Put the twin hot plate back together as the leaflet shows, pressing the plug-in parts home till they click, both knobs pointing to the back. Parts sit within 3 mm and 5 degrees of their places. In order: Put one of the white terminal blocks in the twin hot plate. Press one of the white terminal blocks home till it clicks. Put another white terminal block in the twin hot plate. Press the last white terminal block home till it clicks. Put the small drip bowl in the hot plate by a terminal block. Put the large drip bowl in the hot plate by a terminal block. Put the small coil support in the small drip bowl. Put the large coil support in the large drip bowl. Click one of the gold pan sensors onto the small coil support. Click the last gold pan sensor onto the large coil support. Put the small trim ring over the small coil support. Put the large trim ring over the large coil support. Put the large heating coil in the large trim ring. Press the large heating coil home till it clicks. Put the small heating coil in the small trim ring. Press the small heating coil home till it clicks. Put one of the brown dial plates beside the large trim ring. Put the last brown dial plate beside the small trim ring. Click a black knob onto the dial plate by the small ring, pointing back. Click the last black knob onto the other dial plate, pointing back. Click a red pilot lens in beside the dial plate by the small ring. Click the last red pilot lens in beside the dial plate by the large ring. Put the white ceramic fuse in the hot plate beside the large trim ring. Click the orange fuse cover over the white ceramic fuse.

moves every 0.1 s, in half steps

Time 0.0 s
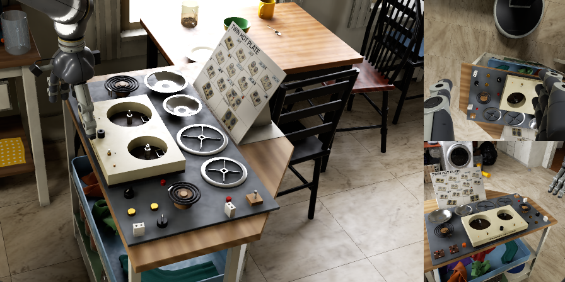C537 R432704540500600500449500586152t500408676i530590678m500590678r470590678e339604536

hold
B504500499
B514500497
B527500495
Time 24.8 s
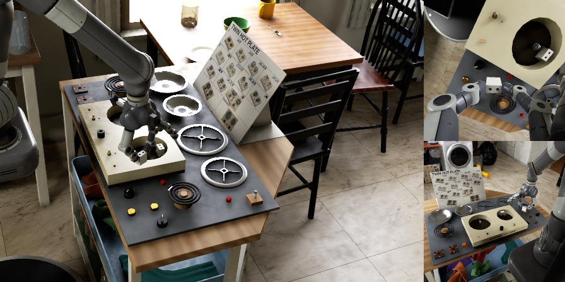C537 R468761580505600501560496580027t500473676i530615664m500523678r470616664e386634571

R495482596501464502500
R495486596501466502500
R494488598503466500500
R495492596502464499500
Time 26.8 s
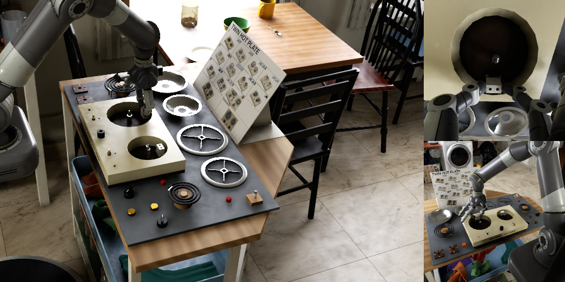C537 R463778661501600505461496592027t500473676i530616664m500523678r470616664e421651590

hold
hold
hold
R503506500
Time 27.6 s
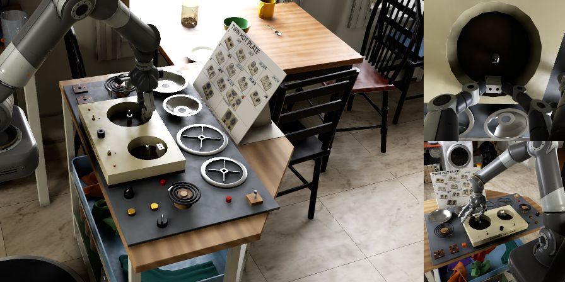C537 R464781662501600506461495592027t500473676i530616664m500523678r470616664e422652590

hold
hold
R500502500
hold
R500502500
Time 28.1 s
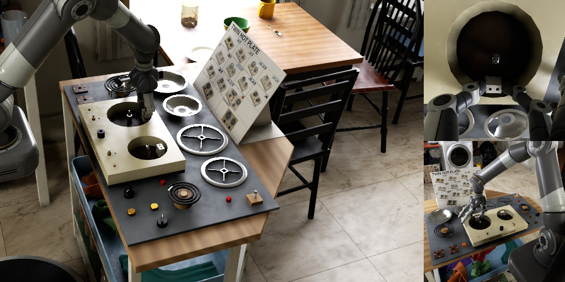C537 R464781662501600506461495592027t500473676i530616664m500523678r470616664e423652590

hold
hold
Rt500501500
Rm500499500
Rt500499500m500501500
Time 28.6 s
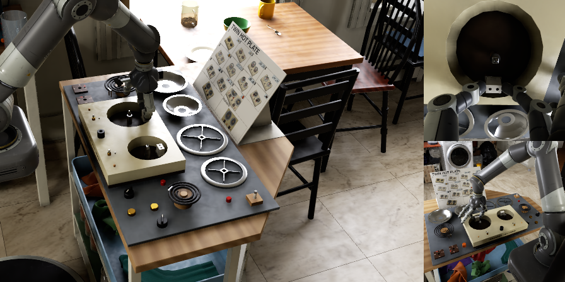C537 R464781662501600506461495592027t500472676i530616664m500523678r470616664e423652590

Rt500498500m500502500
hold
hold
R500498500t500501500i500503498m500502500r500503498
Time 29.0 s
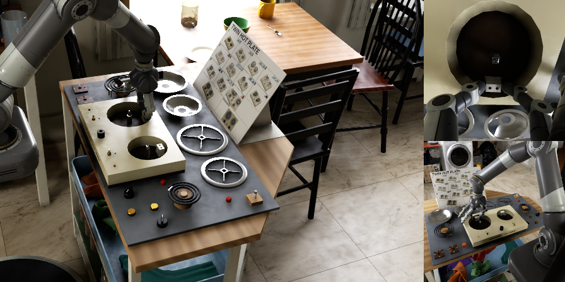C537 R464781662501600506461495592031t500471676i530616664m500525678r470616664e423652590

R500490500t500501500i500506496r500506496
R502482499498500501500t500504500i500509493m500495500r500508493
R503482500494500502500t500505500i500506495
R505484504491500502500t500505500r500502498
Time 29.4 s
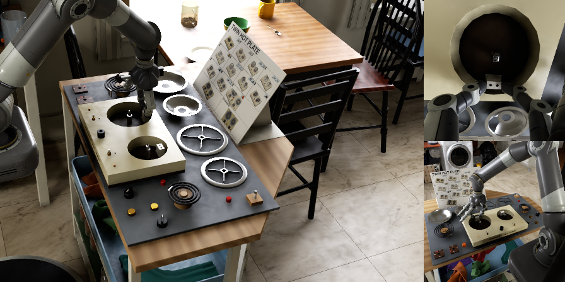C537 R464778661501600504461497592025t500474676i530624658m500522678r470621660e422652591

R505492504494500502500t500505500m500497500
Rt500502499i500499500m500495498
Rt500508497i500495504m500486495r500501499
Rt500502499i500501500m500497499r500503497
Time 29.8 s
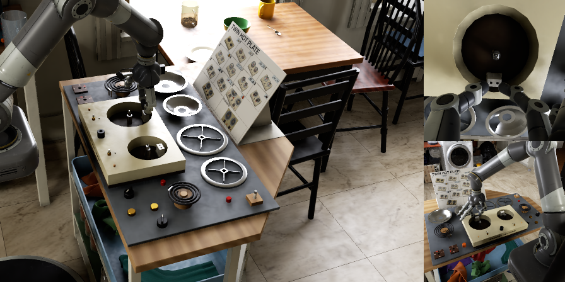C537 R465777662500600501461499592013t500479675i530623658m500515676r470621660e422652592

Rt500506499i500497502m500492498r500501499
Rt500501502i500503498m500501503r500504496
R499498498t500501502
Rt500502501m500500502
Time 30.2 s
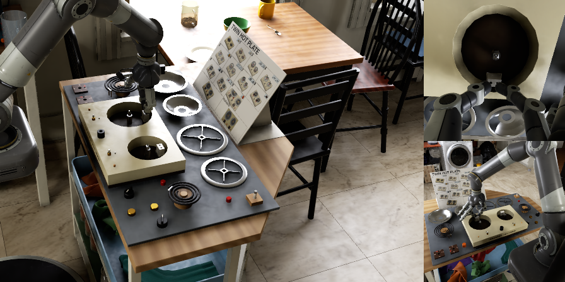C537 R465777662500600501461499592007t500482675i530625657m500512678r470620661e422652592

Rt500504500m500496500
Rt500505500m500495500
Rt500504500m500496500
R500502500t500504500
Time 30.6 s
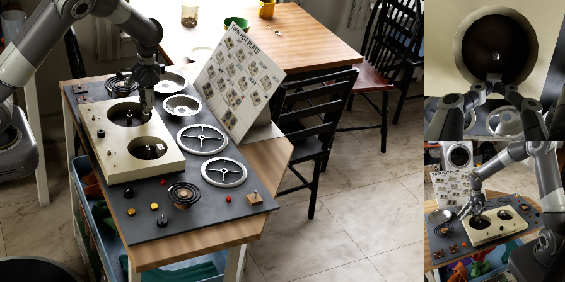C537 R465777662500600501461499592000t500486676i530625657m500508678r470620661e422652592

R500506500t500505500
R500510500t500502499m500495498
R500512500t500504498i500494505m500492497r500499500
R500514500t500502499i500493506m500494498r500498501
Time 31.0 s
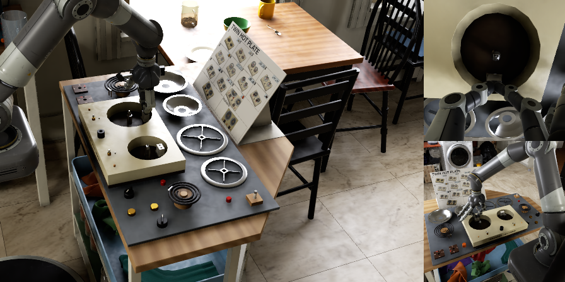C537 R465779662500600501461499592000t500488675i530623658m500508678r470618662e423653592

R500518500t500509496m500485493
R500522500t500516493i500497502m500476487r500501500
R501526502t500518491i500496503m500472484r500499500
R500530503t500517492i500496503r500497502
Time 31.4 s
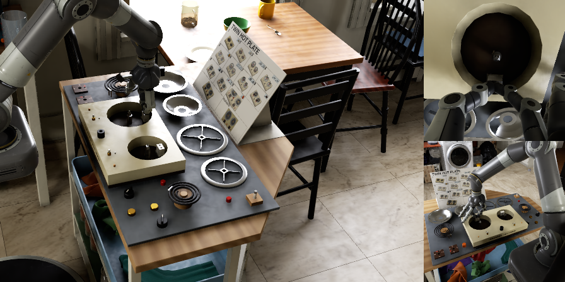C537 R465779661500600501461499592000t500489674i530612668m500506677r470613666e423653593

Ri500498502r500493505
Ri500498501r500492505
Rr500494503
Ri500497502r500497502
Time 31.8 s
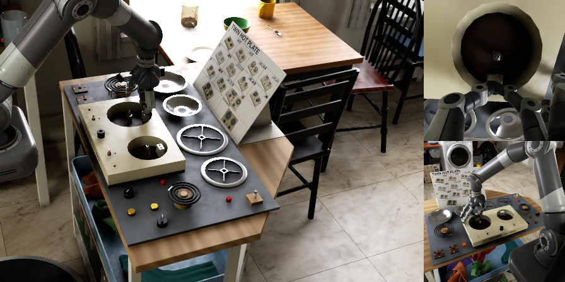C537 R465779661500600500461500592000t500489674i530608670m500506677r470605672e423653593

Ri500495503r500495502
Rr500495503
R500526503i500498501r500497502
R500510503i500498501r500496502
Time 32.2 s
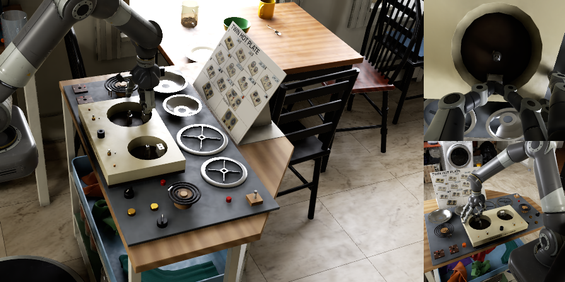C537 R465779661500600500461500592000t500489674i530604673m500506677r470601674e423653593

R500492503i500498501r500498501
R500478503i500498501r500499500
R499470498i500498501r500499500
R499480498i500498501r500498500
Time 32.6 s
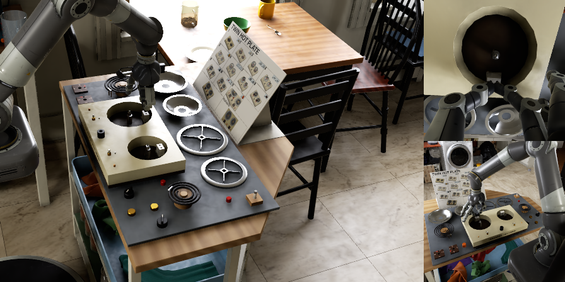C537 R465775662500600501461499592000t500489674i530602674m500506677r470599675e421651591

Ri500498501r500497501
Ri500498501r500497501
Ri500498501
Rt500513494m500478488
Rt500503500i500503498m500488495r500504498
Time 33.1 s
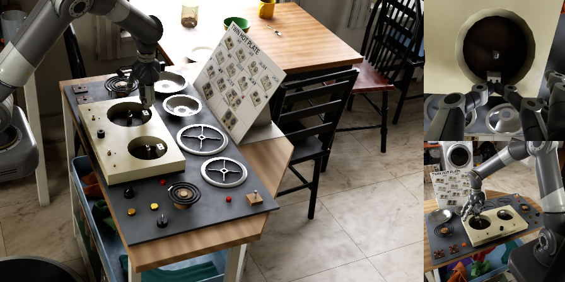C537 R465775662500600501461499592000t500489674i530599675m500506677r470595676e421651591

Rt500472510i500512492m500521507r500514493
Rt500436507i500516490m500553509r500517491
Rt500427501i500518488m500581502r500521486
Rt500450496i500514489m500562495r500516489
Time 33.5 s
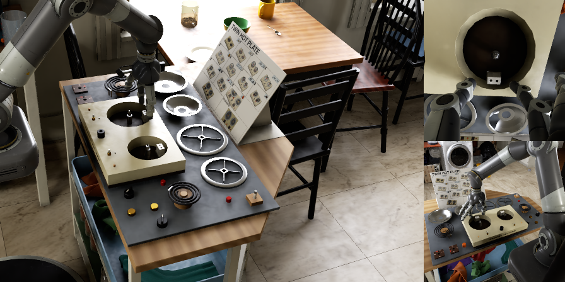C537 R465775662500600501461499592094t500439685i530615665m500556687r470613666e421651591

Rt500470492i500509492m500536491r500512491
Rt500482493i500504496
Ri500503497m500505497
Rt500499498i500505495m500497499
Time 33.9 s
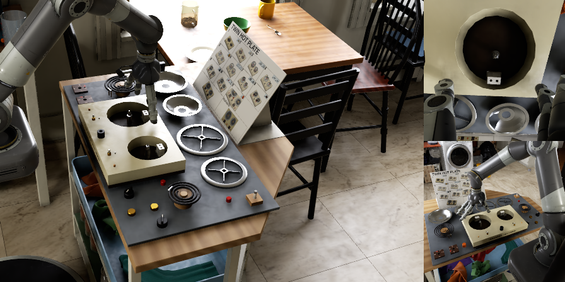C537 R465775662500600501461499592152t500408677i530620661m500591679r470624657e421651591

R504490502500506500500t500511499m500488499e502500496
R507482502500514500500
R512478503500522500500t500509498m500490499
R516476505500530500500t500508499m500489500
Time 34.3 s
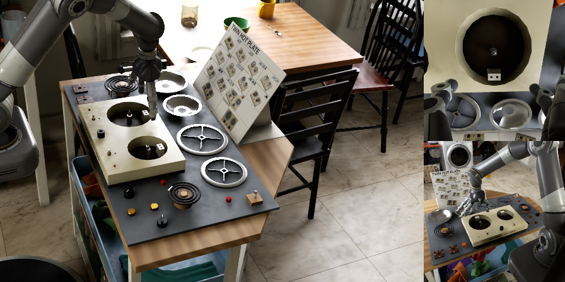C537 R466772662500600501470499595135t500419676i530619662m500577678r470625657e420651591

R520480507500538500500t500507500m500488500
R523486507498542501500t500507500m500488500
R524490509498544501500t500507500m500488500
R524494509500544500500t500507500m500488500
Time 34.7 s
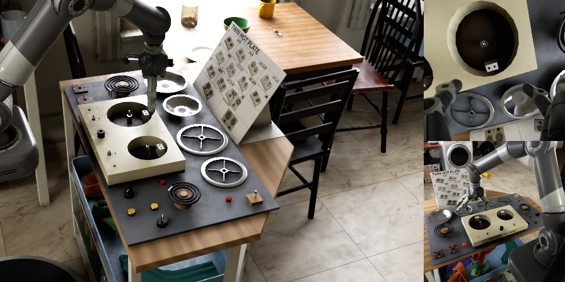C537 R471768664499600501501499600112t500428676i530619662m500563678r470625657e420651594

R523496507500544500500t500508499m500488500
R523496507500544500500t500508499m500488500
R526496508499544498500t500509500m500488495
R523496507499544498500t500509500m500488489
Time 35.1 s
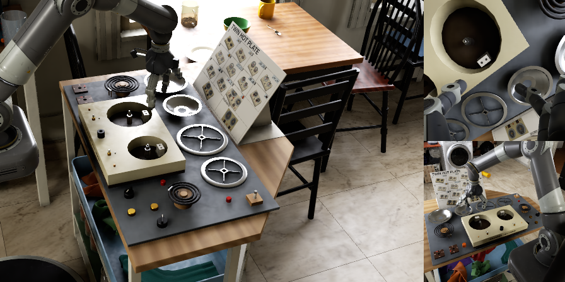C537 R477767666500600500535500594087t500436676i530619662m500547677r470625657e421653597

R523496507502544499500t500510500m500487483
R523498507502544499500t500510500m500489487
R525498506500544500500t500510499m500490493
R524498509500544500500t500512492m500490498
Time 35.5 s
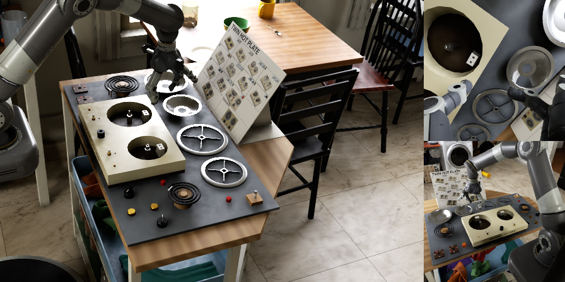C537 R482766667500600500565500576061t500448676i530619662m500531660r470625657e422655601

R524500509500546500500t500512488m500488500
R523500507500544500500t500512484m500495500
R524500509500544500500t500512488m500495500
R524500509500544500500t500509494m500497500
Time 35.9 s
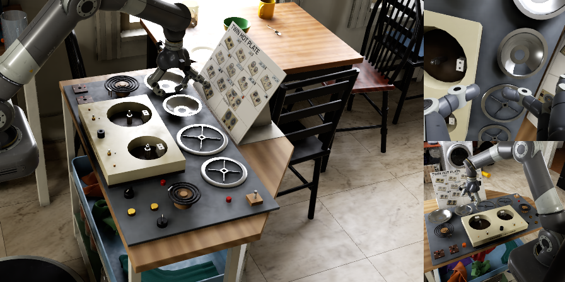C537 R487766669500600500587500549035t500464660i530619662m500522660r470625657e424658605

R523502507500544500500t500507498
R523502507502544499500t500505500e510514510
R523502507499544498500t500505501e511516512
R526502508500544500500t500506501
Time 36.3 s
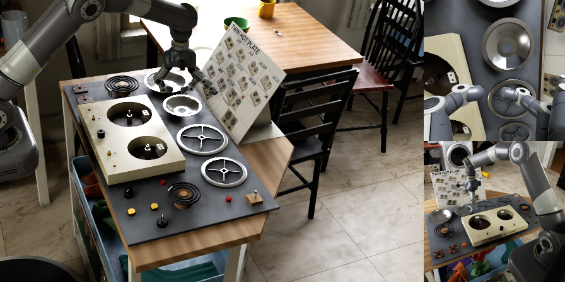C537 R493767671500600500599500516025t500472658i530619662m500519660r470625657e426661608

R524510509502544499500t500505500
R523520507500544500500t500505500
R523522507500544500500t500502498i500505496m500495498r500499501
R524526509500544500500t500503500i500506495m500499500r500501500
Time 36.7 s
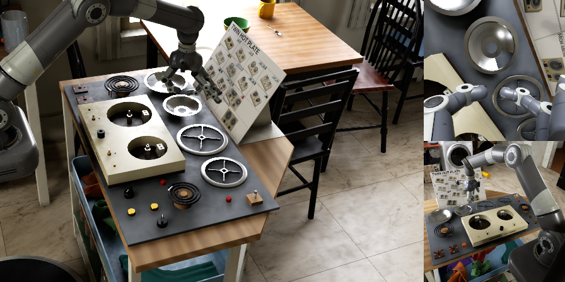C537 R498770673499600500598501481018t500477658i530620661m500518660r470624657e429666612

R524526509502544499500t500503499i500504497m500495498r500498502
R523526507502544499500t500501501i500503497m500502501r500499500
R523524507499542498500
R520524507499538498500i500503497r500503497
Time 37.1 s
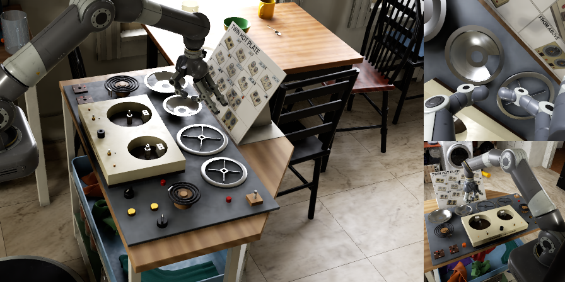C537 R503776675500600500586500450016t500479658i530622660m500517660r470620661e431672617

R518524507502534499500
R516520505502530499500r500505496
R512518503500524500500r500505496
R511516504500518500500r500503497
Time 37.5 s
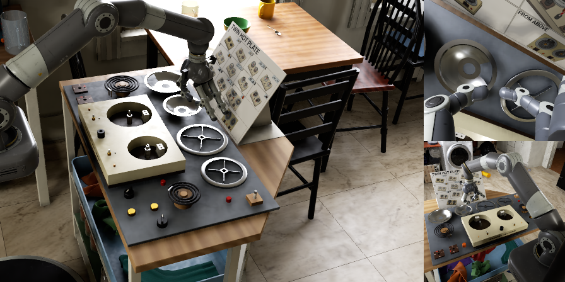C537 R507780676500600500572500431017t500479658i530622659m500519660r470624658e433677620

R508514501500514500500
R506510501502510499500
Rr500503497
R500502500
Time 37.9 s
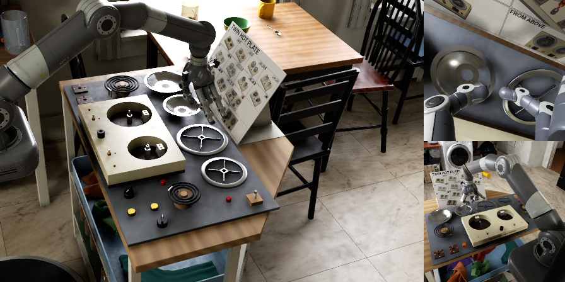C537 R508783677500600501567501425017t500478658i530622659m500519660r470622659e434679621

hold
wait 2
R500512500500498500500
R500524500497496500500
R500528500
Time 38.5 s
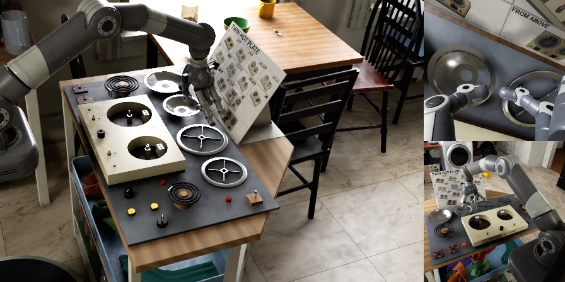C537 R508786676500600500568500426017t500478658i530622659m500519660r470622659e435680621

R500524500
R499524498
R500526500
R500520500
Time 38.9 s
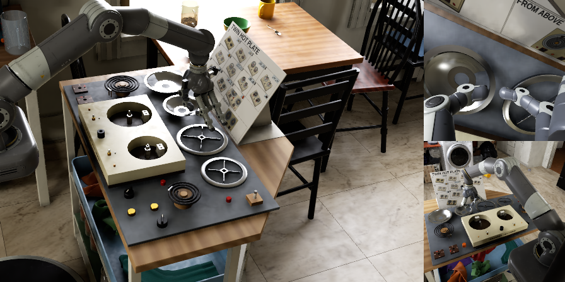C537 R508791676500600499568500427017t500478658i530622659m500519660r470622659e436683622

R500510500
R500504500
hold
hold
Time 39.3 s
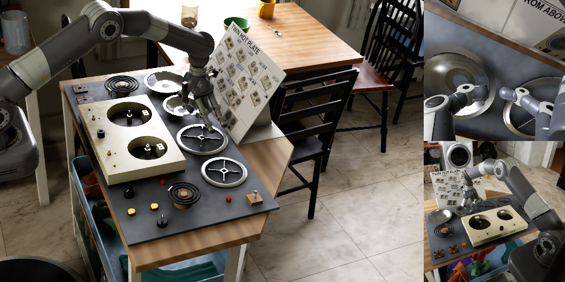C537 R508793677500600499568500427017t500478658i530622659m500519660r470622659e436683623

Rt500505500i500503497m500496500r500503497
Rm500495500
Rt500505500m500495500
Rt500504500i500503497m500495500r500503497
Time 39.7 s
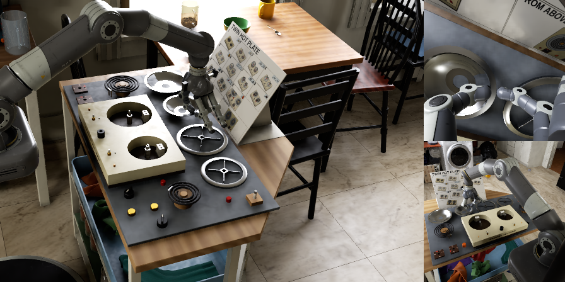C537 R508793677500600499568499427008t500483658i530621660m500514660r470621660e436683623

Rt500499500m500495500
Rm500495500
Rt500502498i500502498m500496497r500502498
Rt500505497i500501499m500496497r500501499
